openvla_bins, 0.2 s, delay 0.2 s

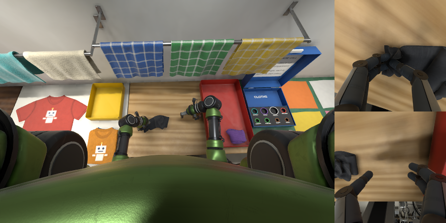R 150 37 902, -9 36 93, 100 3 8, 78, tips 0 -48 146, 12 48 146, -12 47 147. L -167 112 965, -2 37 93, 89 -41 19, 0, tips 0 6 142, 12 -9 144, -12 -9 144. Base. Head 0 69. Camera 956, 0 -36 -93

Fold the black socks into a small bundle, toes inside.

128 128 128 128 128 128 159 128 128 128 128 128 128 128 128 128 131 122 119 128 132 131 0 128 128 128 128 128 128 128 128 128 128 128 128 128 128
